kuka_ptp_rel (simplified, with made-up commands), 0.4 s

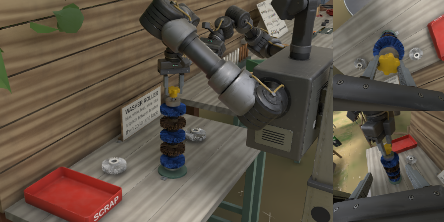R joints 80 40 -43 122 -70 17 -85, 461 -81 414, 8 83 -55, 100 -9 0, 80. L joints 128 11 -108 103 -71 34 141, 475 77 350, 0 0 -100, 66 75 0, 44. Torso joints 700. Camera -326 1299 914, 51 -76 -41, -83 -56 0

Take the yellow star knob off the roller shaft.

R: PTP_REL {A1 3.00, A2 -5.23, A3 -9.19, A4 -1.42, A5 -0.08, A6 -5.42, A7 1.06}
L: PTP_REL {A1 7.23, A2 0.47, A3 -7.55, A4 -2.17, A5 4.73, A6 6.59, A7 -26.37}
L: GRIP(34.1)
